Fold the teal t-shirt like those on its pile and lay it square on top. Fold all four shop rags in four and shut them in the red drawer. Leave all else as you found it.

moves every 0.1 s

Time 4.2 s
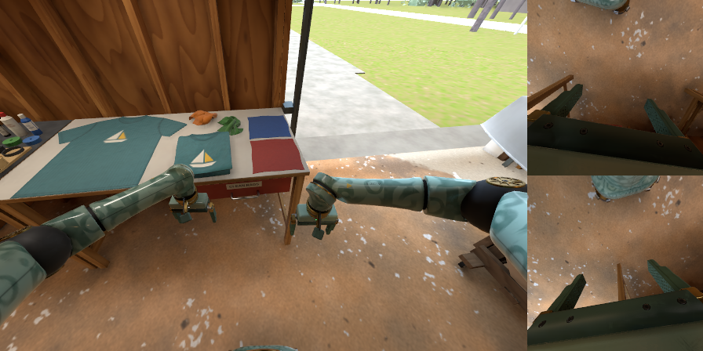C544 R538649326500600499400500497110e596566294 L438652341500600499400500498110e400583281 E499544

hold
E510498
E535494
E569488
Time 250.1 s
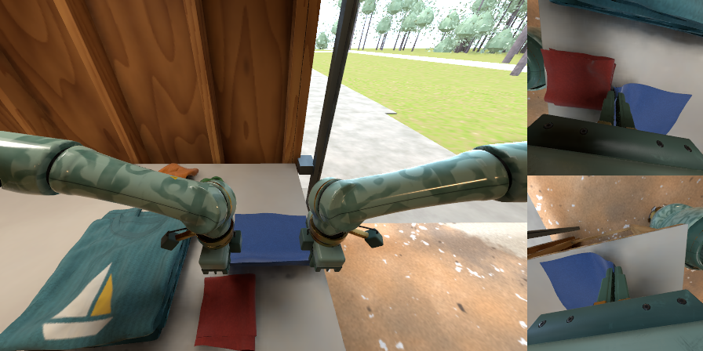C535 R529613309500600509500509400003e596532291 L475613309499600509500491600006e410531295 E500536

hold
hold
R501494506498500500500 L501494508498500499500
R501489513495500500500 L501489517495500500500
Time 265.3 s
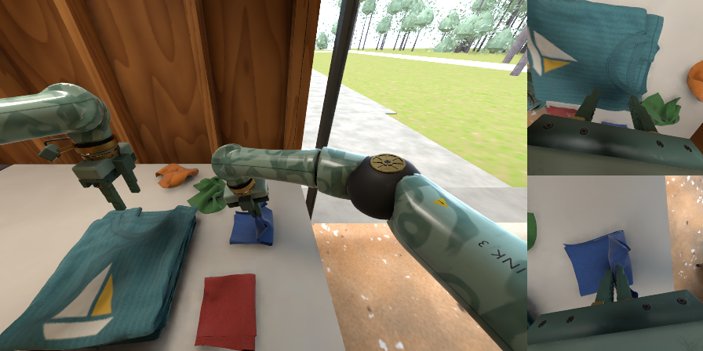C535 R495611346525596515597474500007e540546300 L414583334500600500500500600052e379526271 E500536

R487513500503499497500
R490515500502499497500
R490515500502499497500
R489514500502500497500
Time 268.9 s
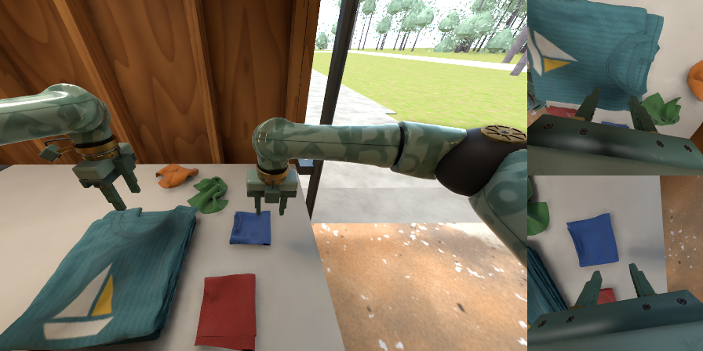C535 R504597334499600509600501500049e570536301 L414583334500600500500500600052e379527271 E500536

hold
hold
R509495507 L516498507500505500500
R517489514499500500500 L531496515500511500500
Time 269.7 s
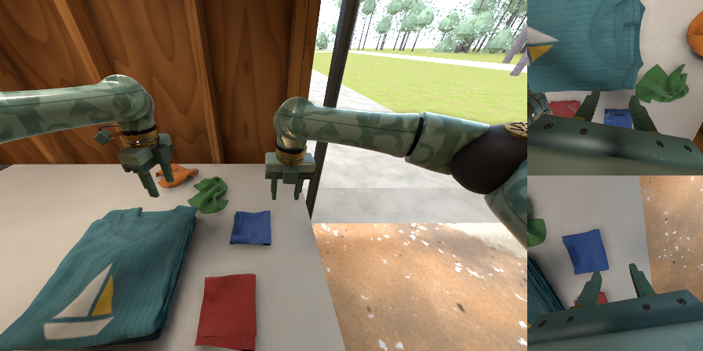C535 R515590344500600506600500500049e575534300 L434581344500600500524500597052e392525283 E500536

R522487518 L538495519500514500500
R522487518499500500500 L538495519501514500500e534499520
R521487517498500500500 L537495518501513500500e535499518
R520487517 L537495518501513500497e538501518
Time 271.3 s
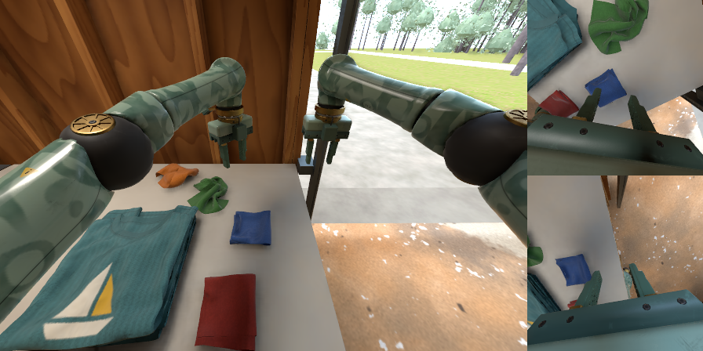C535 R539576364500600500600500500049e571531300 L477576366500600500571500571049e451532299 E500536

hold
B500501500
R500499500 B501507500
B503519500
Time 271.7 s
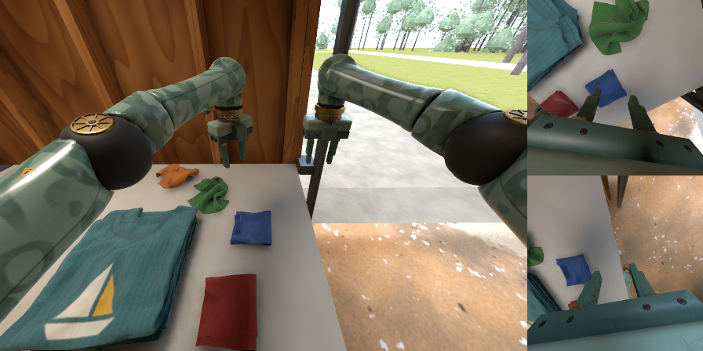C535 R539576364500600500600500500049e570531300 L476575366500600500571500571049e450532299 E500536

B505534500
B506546501
B507555501
B508561500
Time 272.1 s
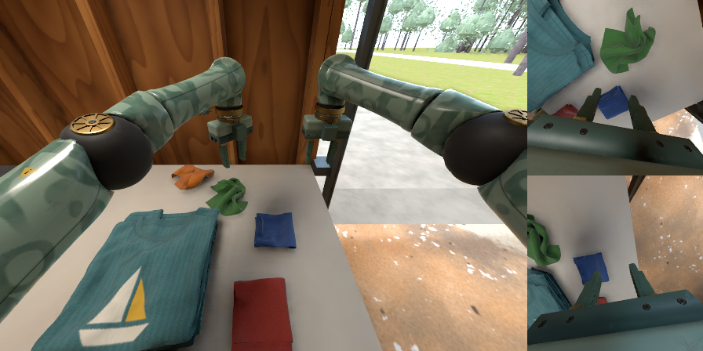C535 R539576364500600500600500500049e574531299 L476575366500600500571500571049e454532299 E500536

B509563500
B509562500
B508557501
B507548500
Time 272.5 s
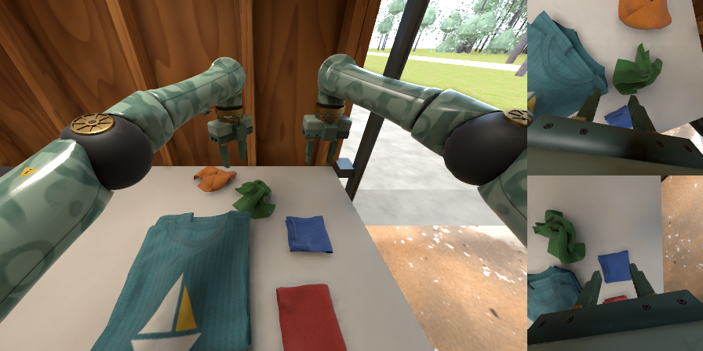C535 R539576364500600500600500500049e571531299 L477576366500600500571500571049e452532299 E500536

B505537500
B503523500
hold
hold
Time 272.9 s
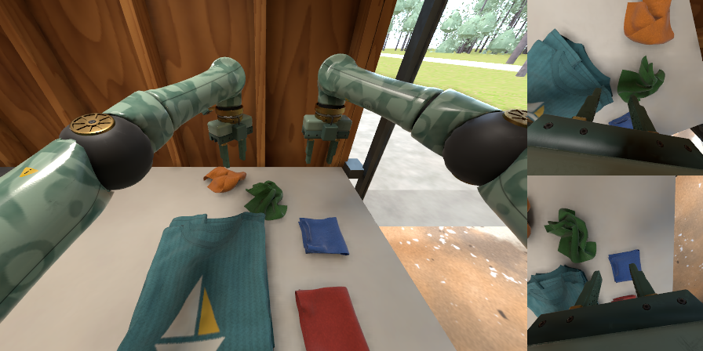C535 R539576364500600500600500500049e571531300 L477576366500600500571500571049e451532299 E500536

hold
hold
hold
R499500499 L500500499
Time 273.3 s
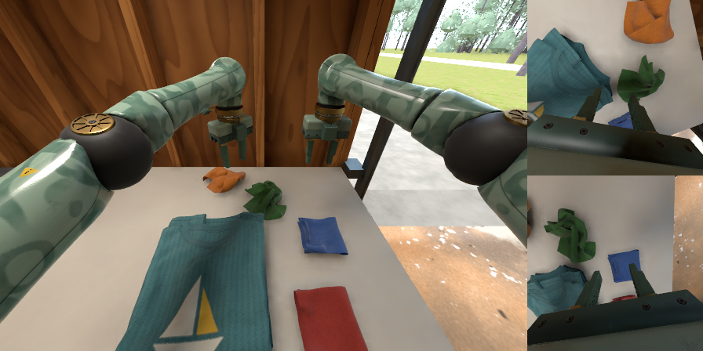C535 R539576364500600500600500500049e571531300 L477576366500600500571500571049e451532299 E500536

R501506500e502513503 L501505499e496509503
R501514500e504526506 L501514500e490520508
R500524501499500500500e506535508 L500523502e486531510
R500525501e507533508 L500524502499500500500e485532511
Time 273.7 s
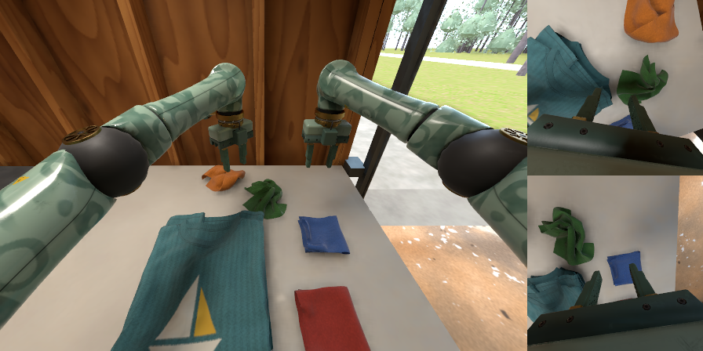C535 R539579363500600499600500501049e572535299 L477578365500600500571500571049e448535300 E500536

R500524500e508532508 L500523500e484533511
R500520499500500500500e509529508 L500520499500500500500e484532511
R500520499e508528508 L500520499e485531511
R500520500e509527508 L499520500e487530510
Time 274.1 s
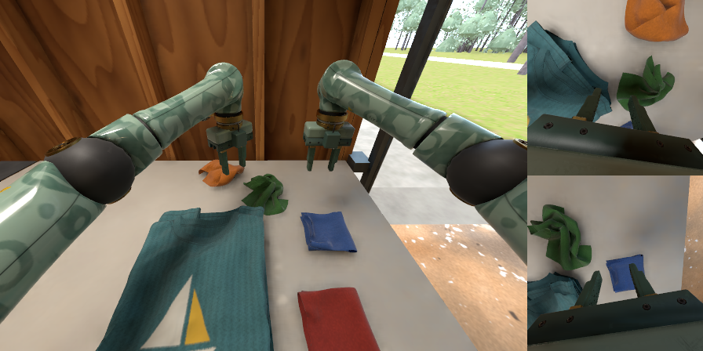C535 R539578358500600499600500500049e576538298 L477578360500600499571501571049e441538299 E500536

R500522499e510528508 L499522499e487530510
R500521498e510526507 L500521498e487528510
R500517498e510522507 L500517498e487524509
R500510498e508516506 L500509498501500500500e489517508
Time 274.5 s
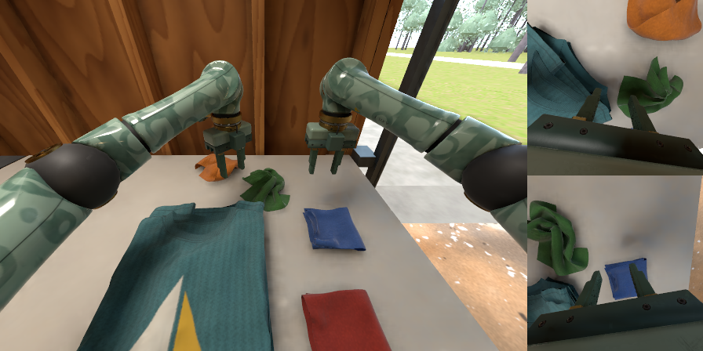C535 R539576352500600500600500500049e580539296 L477576354500600500571500571049e436540298 E500536

R500502498501500500500 L500502498e493507504
hold
hold
hold
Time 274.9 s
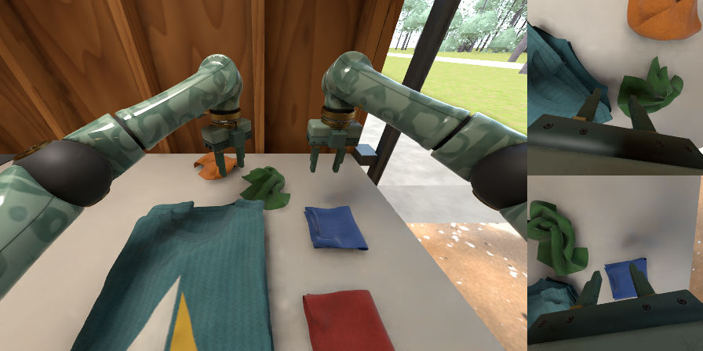C535 R539574351500600501600500500049e582539296 L477574353500600501571500571049e434540299 E500536

hold
E500498
E500487
E500474
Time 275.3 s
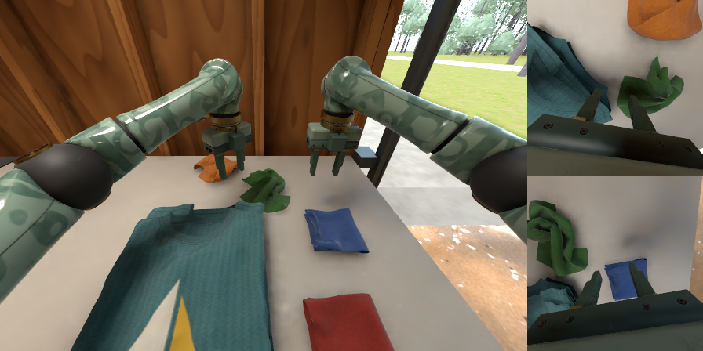C534 R539575351500600500600500500049e581539295 L477575353500600500571500571049e434540298 E500534

E500469
hold
hold
L500499499
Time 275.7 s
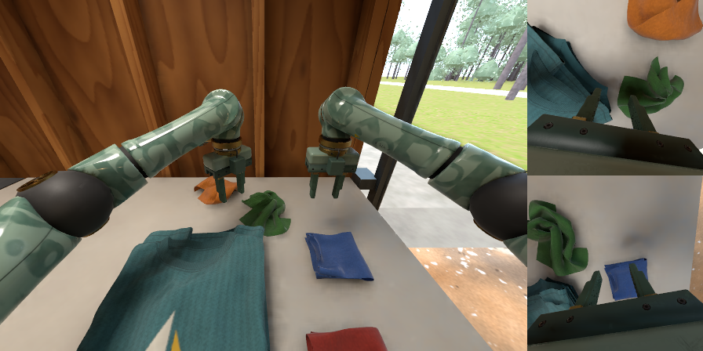C529 R539577351500600500600500500049e581542295 L477577353500600500571500571049e434542298 E500529

hold
hold
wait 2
L506513503501499499500
L512527507501498498500
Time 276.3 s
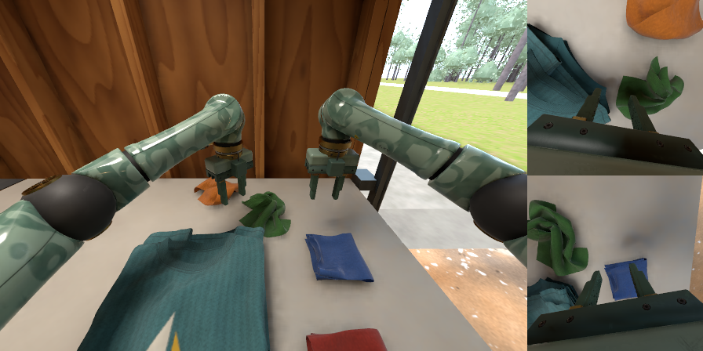C529 R539577351500600500600500500049e581542295 L478581354501600501570499571049e434544298 E500529

L515534510501497498500
L514533510502497499497
L514532509502498499500
L513531509502498498500
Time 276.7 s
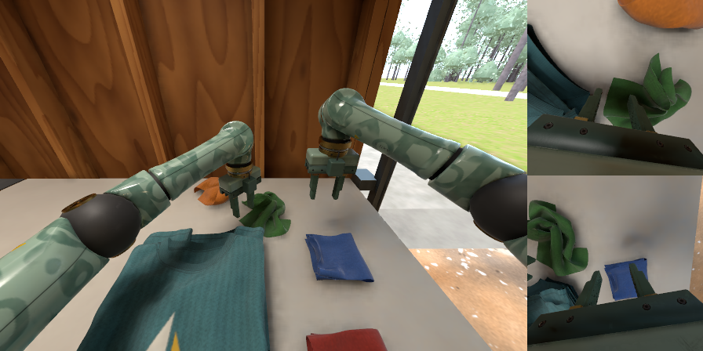C529 R539577351500600500600500500049e581542295 L484595358502600502568497574046e441552298 E500529

L509524506
L503516502
L500511500
L500511499
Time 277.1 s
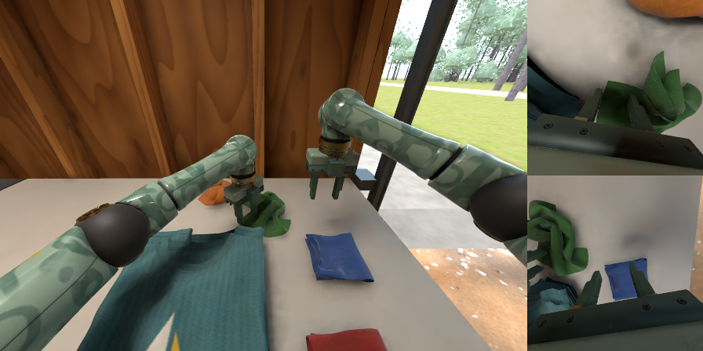C529 R539577351500600500600500500049e581542295 L485602359503600503567496574046e444556298 E500529

L500511500
L500511500500500500496
L500507500
L501505501500500500492
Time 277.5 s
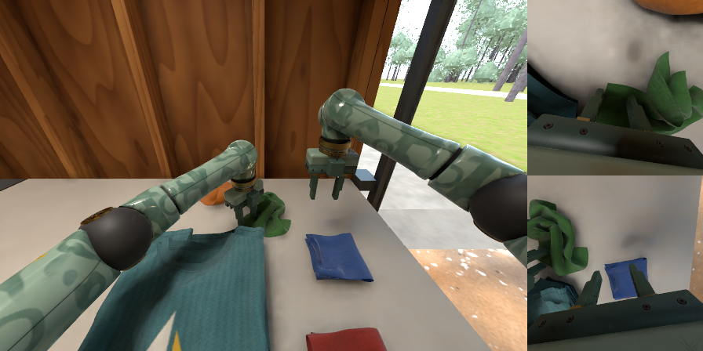C528 R539577351500600501600500500049e582542296 L485604360503600503567496574039e444558298 E500529

L503505502
L504505504501500499495
L504505504
L504505504502500499493
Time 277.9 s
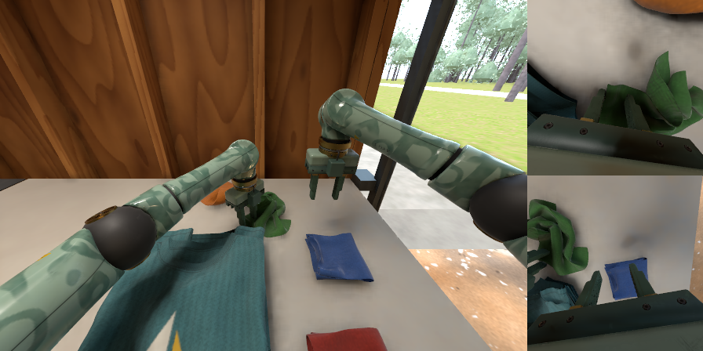C528 R539577351500600501600500500049e582542296 L486604360502600502567497574031e446557298 E500529

L504505504
L504505504501500498494
L504505505
L504505504501500499495
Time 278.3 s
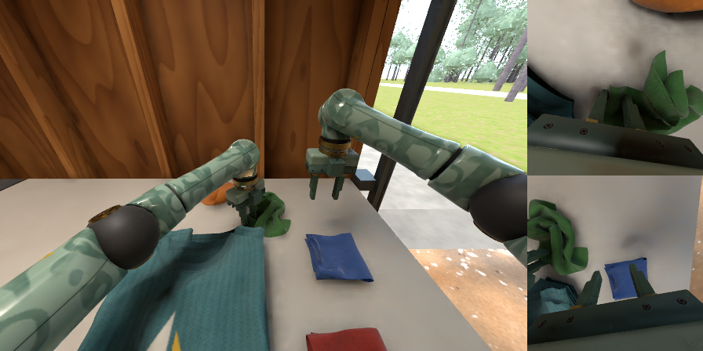C528 R539577351500600501600500500049e581542296 L486604361503600502567496575023e448557298 E500529

L504505504
L503505503501500499494
L503504503
L502504503500500500497
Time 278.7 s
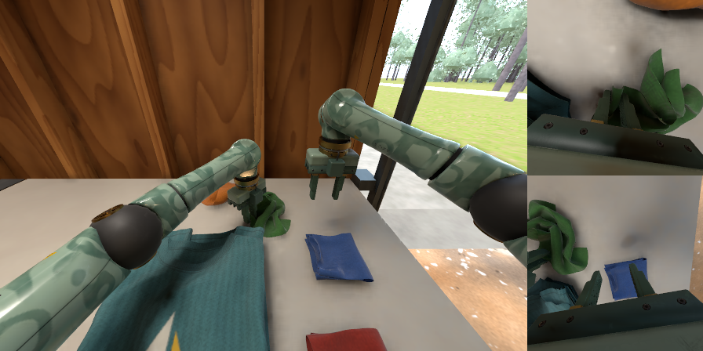C528 R539577351500600501600500500049e581542295 L487604361503600503567496574018e449556298 E500529

hold
L502504502500500500497
L502504502
L502504501500500499495
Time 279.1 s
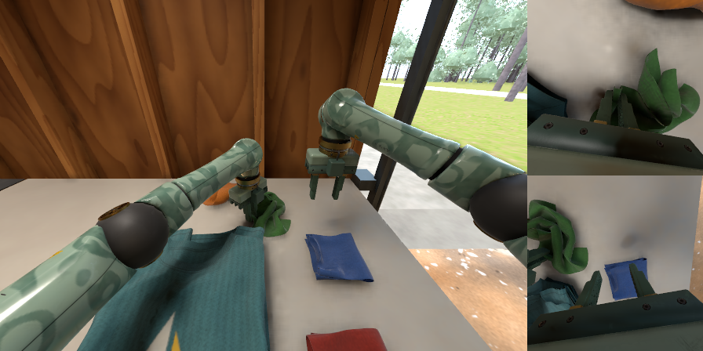C528 R539577351500600501600500500049e581542295 L488604363503600504567495574011e452555297 E500529

L502504501
L501504501500500500495
L501504501500500500495
L501504501499500500495
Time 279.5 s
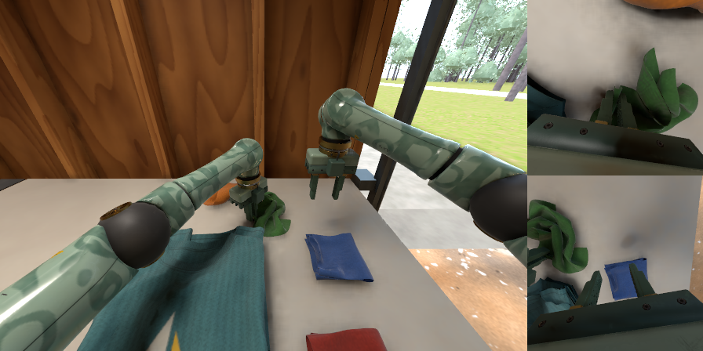C528 R539577351500600501600500500049e581542295 L488604363503600504567495574010e453555297 E500529

hold
L501504500
hold
hold
L501504499500500500500
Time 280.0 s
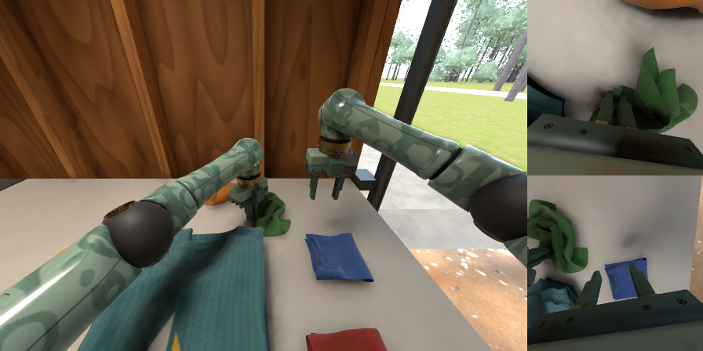C528 R539577351500600501600500500049e581542295 L488604363503600503567495574010e454554297 E500529

hold
hold
R493503501 L498502499498496495500
R486506503499500501500 L495500498497492489500
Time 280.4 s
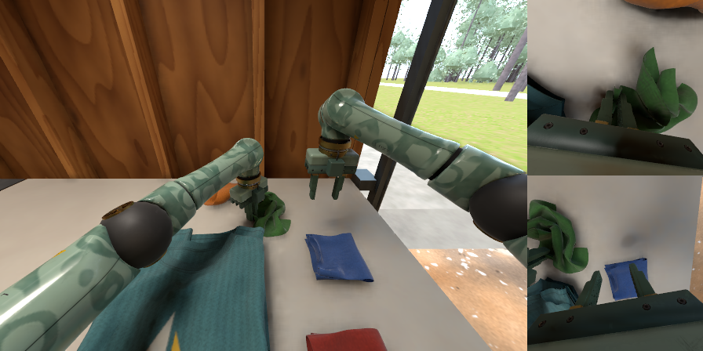C528 R538578351500600501600500500049e580542296 L488604363505600503565494576010e452555297 E500529

R482507504 L493498498496489486500
R482506503500500501497 L492496498495489487500
R483506502501500502497 L494495497496490488500
R483507503 L495493497496490487500
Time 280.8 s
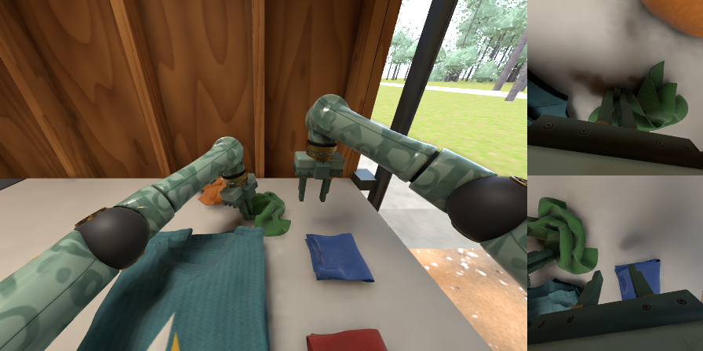C529 R532580352498600500600502501046e575544297 L486603362521598500553489584010e441558298 E500529

R483507503500501501500 L493494498496490487500
R482507503 L493494499496490487500
R482507503500500501500 L494493499497490487500
R484506503500500502500 L495493498497491488500
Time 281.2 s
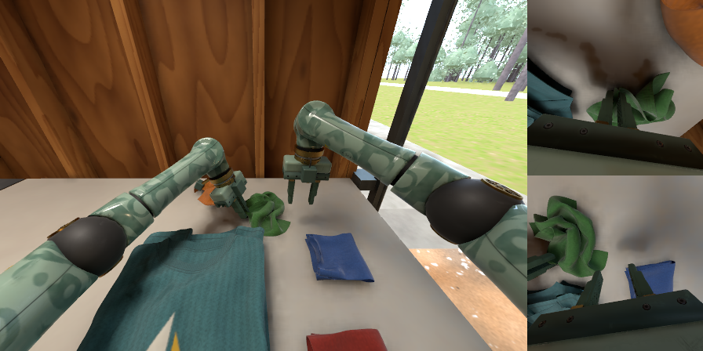C529 R524584354497600500600503500046e568545298 L483601362541591500536484592009e431562297 E500529

R489504501 L496495499498494492500
hold
hold
hold
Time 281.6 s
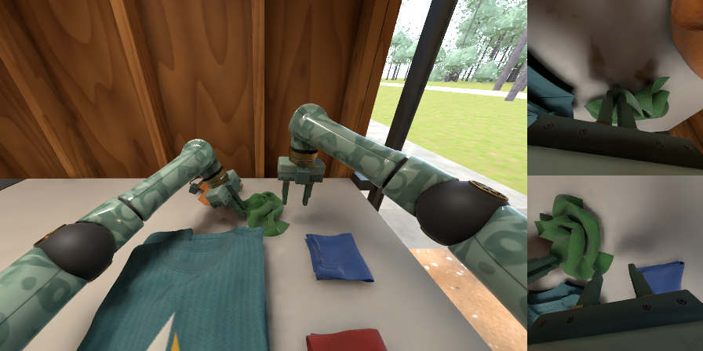C529 R521585354495600500600505500046e566546298 L482599362547588500530484594009e428564296 E500529

L500500499
hold
R499502500500504500500
R497507499500510500500
R495511499500515500500
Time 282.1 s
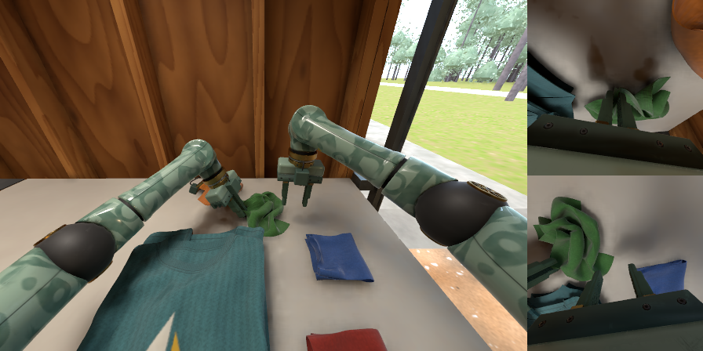C529 R521586354495600500600505493046e566547298 L482600362547588501530484594009e428564296 E500529

R494512499500518500500
R494512499500518500500
R494513498500518500500
R494513498500518500497
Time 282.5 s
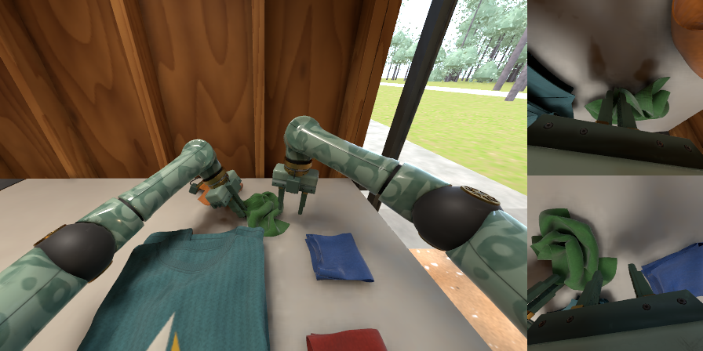C529 R518592354496600501595504468046e566549298 L482600362547588501530484594009e428564296 E500529

R494512499500518500500
R494512499500518500500
R494512499500518500500
R495512498500513500500
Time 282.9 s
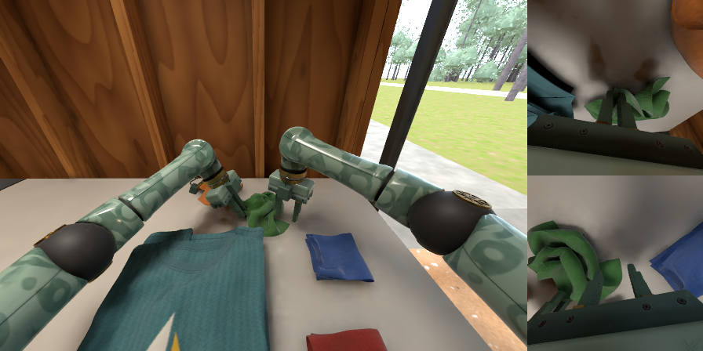C529 R516597354496600502583504445043e565551298 L482600362547588501530484594009e428564296 E500529

R497511499500507500500
R500511499
R500512499
R500512499
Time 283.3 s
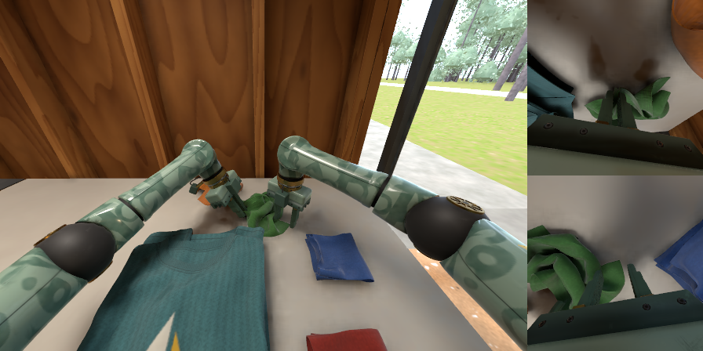C529 R515602354497600502579504439043e564553298 L482600362547588500530484594009e428564296 E500529

R500511500
R500508500500499500496
R499504500
R498502501500500500496
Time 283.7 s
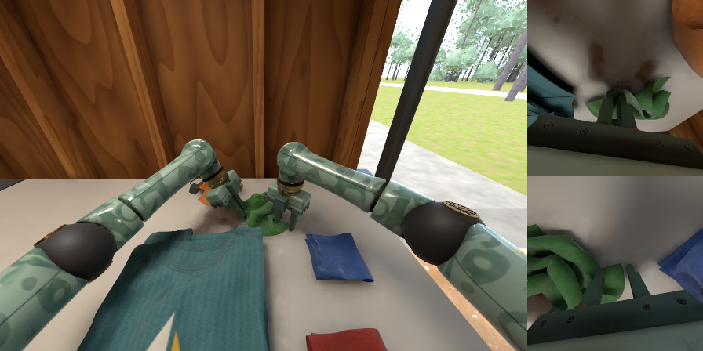C528 R515605354497600502580504440040e564555298 L482600362547588501530484594009e428564297 E500529

hold
R498502501500500500496
R498502501
R499502501500500500496
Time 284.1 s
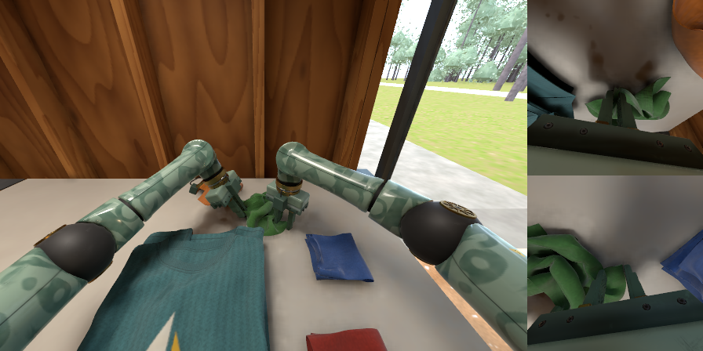C529 R514605354496600503580505440032e563555298 L482600362547588501530484594009e428564296 E500529

R499502501
R499502500500500500497
R498502501
R499502501499500499496
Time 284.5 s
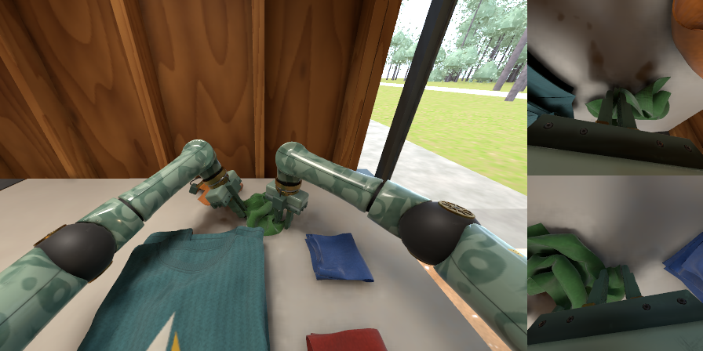C529 R513605355496600503580505440025e563555298 L482600362547588501530484594009e428564296 E500529

R498502501
R499502500500500499497
R499502501500500500500
R499502500499500500496
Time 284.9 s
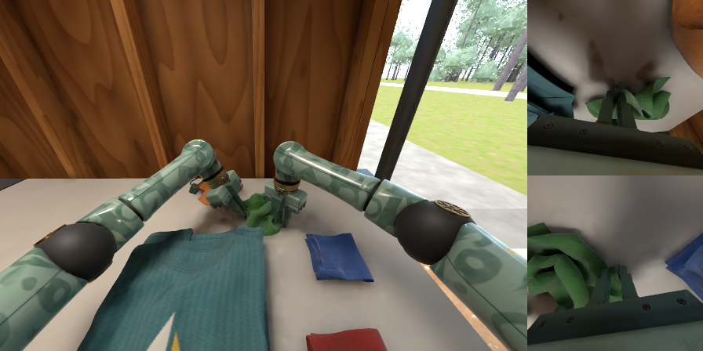C529 R513605355496600503580505440018e561555299 L482600362547588501530484594009e428564296 E500529

R498502501
R499502501500500499496
R498502500
R499502500500500500497
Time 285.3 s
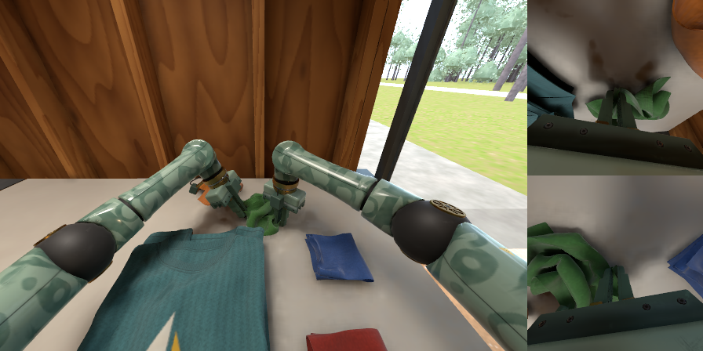C529 R512605356496600503580505440010e560555299 L482600362547588501530484594009e428564296 E500529

R499502501
R499502501
hold
R499502500
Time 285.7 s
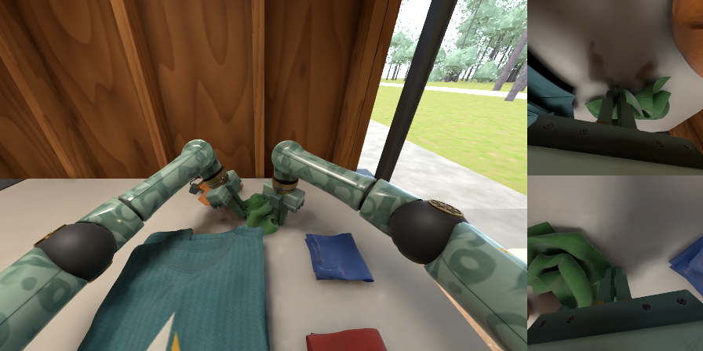C529 R512605356496600503580505440006e559555299 L482600362547588501530484594009e428564296 E500529

hold
hold
hold
R502488500500506499500 L498489499500497503500e496490501
R505475501501513499500 L495478499500495506500
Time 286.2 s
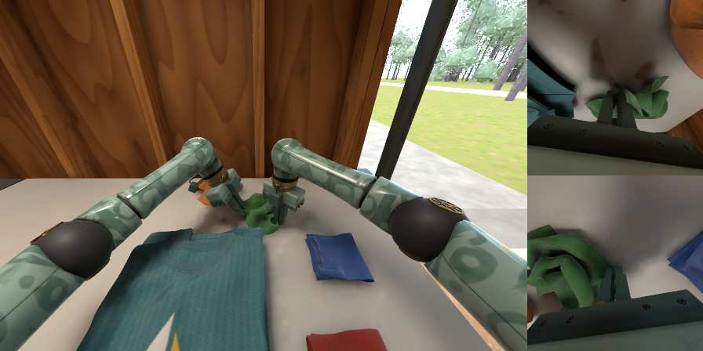C529 R512604356496600503578504437004e559554298 L482598362546589501528484595009e427563296 E500529

R507465501502517500495 L494472498501494507500
R508464501502517500500 L494473497501494507500
R508465502501517500500 L494473498501493508500
R508465502501517500500 L494473498500493508500
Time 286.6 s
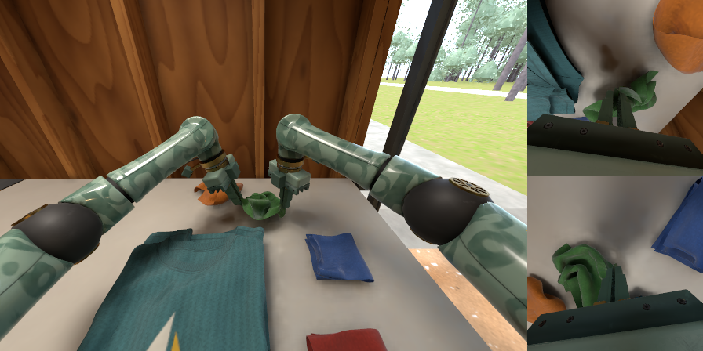C529 R515590357498600506560506421003e561545298 L480587361536593506521486597009e425555297 E500529

R508465501502517500500 L494473497500493508500
R507465500502516500500e502475497 L494472497501494507500
R505465500504514501500e505475496 L495469498504495506500
R503464500506511502500 L495466498506495506500
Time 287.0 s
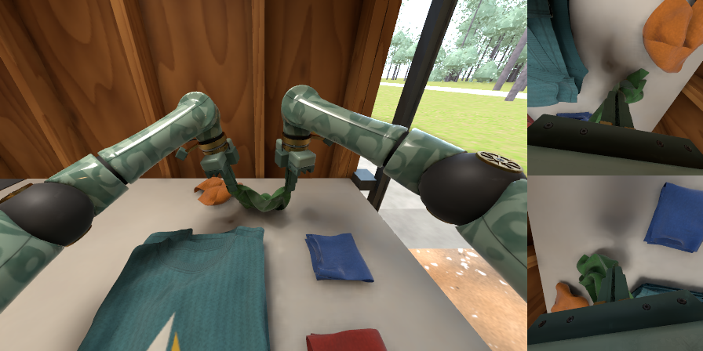C529 R518574358499599512539511408003e563536297 L477574361524596512513484598003e426546297 E500529

R503463499508510502500 L496464497507495505500
R503464499508510503500 L497464497507495505500
R503464499508510503500 L496464497507495505500
R503464499507509503500 L496463497507495505500
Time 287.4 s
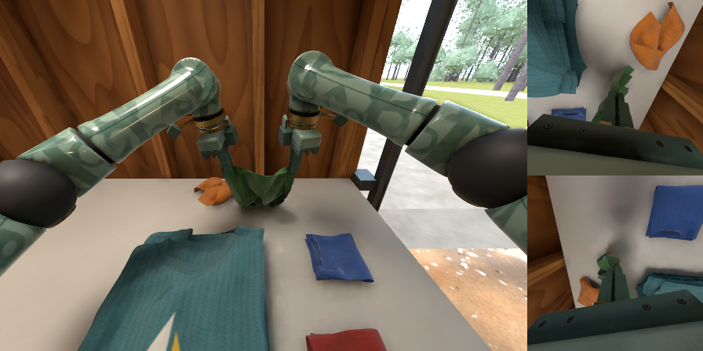C529 R519559358498597523525523406003e567528295 L475559360516596524507475597003e424537296 E500529

R503463499508509503500 L496463497508495505500
R503463499508510503500 L496464498508495505500
R503463499508510502500 L496464498508495505500
R503464499508509502500 L497463497507496505500
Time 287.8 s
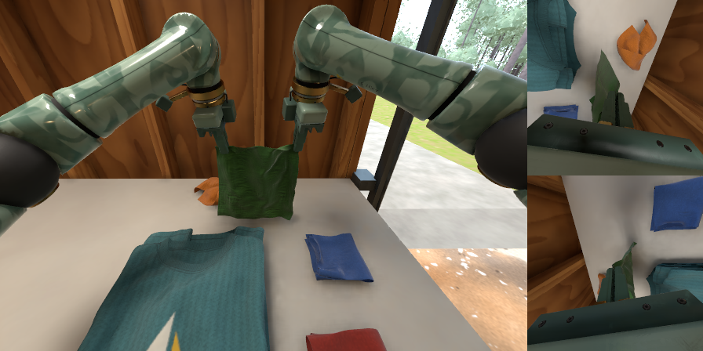C529 R520546358498594533512533406003e568520292 L474546359508594534503466594003e425528294 E500529

R503464499508509503500 L496463497507496505500
R504465499507509503500 L496465497507495504500
R502477499505506502500 L498478498505497503500
L499492499502499501500
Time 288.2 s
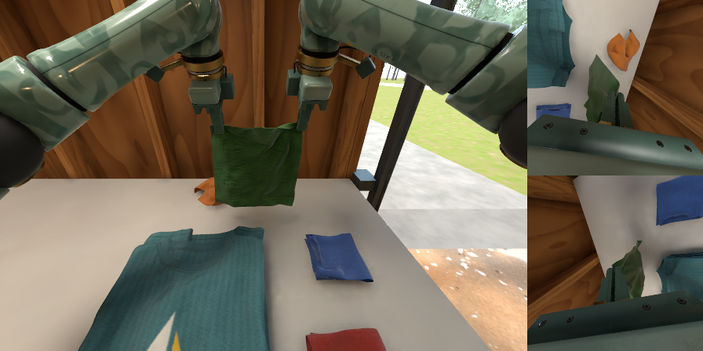C529 R521533358499591542500542409003e568513290 L472533358500591542500458591003e427520292 E500529

hold
hold
L500499499
hold
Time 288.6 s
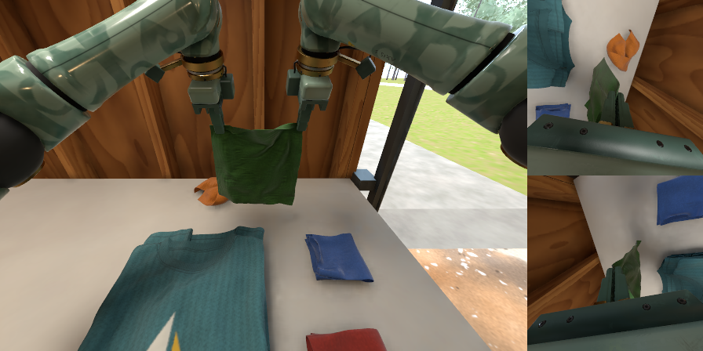C529 R521533358499591542500542409003e569513289 L472533358500591542500458591003e427520292 E500529

hold
hold
hold
hold
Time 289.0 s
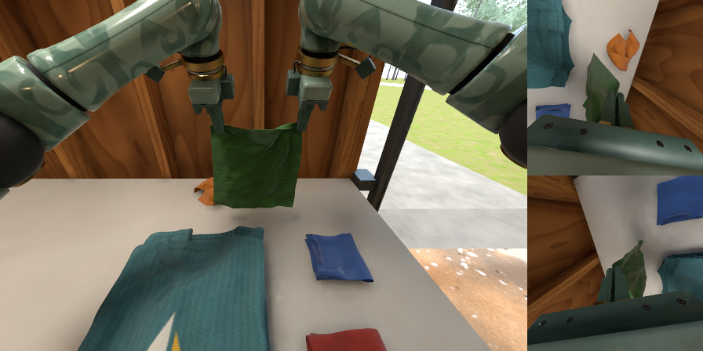C529 R521533358499591542500542409003e569513289 L472533358500591542500458591003e427520292 E500529

hold
hold
hold
hold
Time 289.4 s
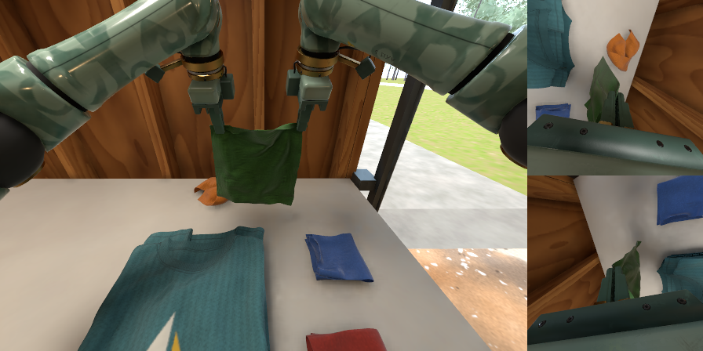C529 R521533358499591542500542409003e569513289 L472533358500591542500458591003e427520292 E500529

hold
hold
hold
hold
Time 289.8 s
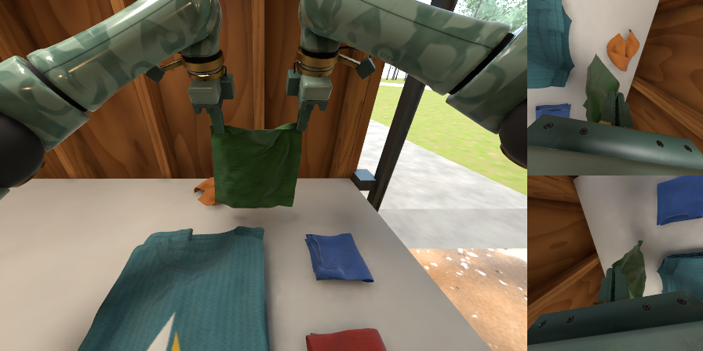C529 R521533358499591542500542409003e569513289 L472533358500591542500458591003e427520292 E500529

hold
hold
hold
hold
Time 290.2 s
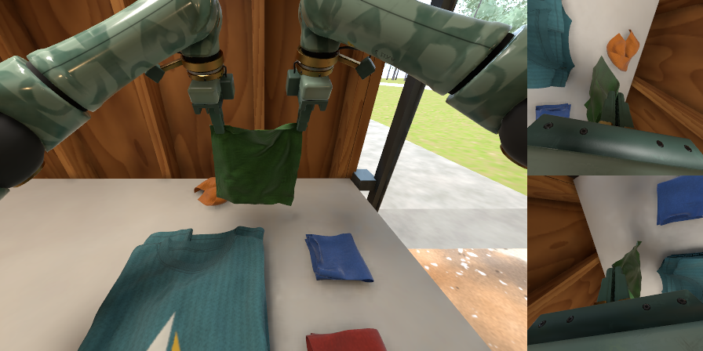C529 R521533358499591542500542409003e569513289 L472533358500591542500458591003e427520292 E500529

hold
hold
hold
hold
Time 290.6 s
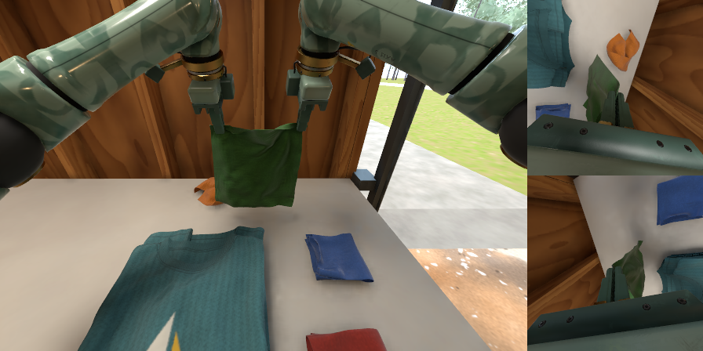C529 R521533358499591542500542409003e569513289 L472533358500591542500458591003e427520292 E500529

hold
hold
hold
hold
